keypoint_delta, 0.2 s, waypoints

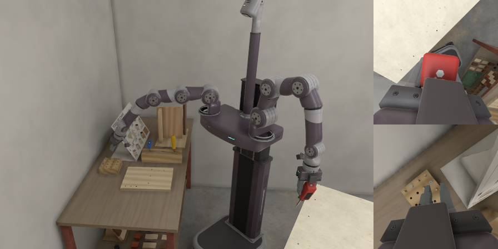R -483 1013 1658, -42 87 26, 51 -1 86, 21. L 541 883 1064, 0 100 -1, -100 0 -2, 46. Base. Camera 1908, 0 45 89, 100 0 0

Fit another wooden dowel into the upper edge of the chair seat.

R499514500498499499497500499 L500499500510500500490500500 B500500500
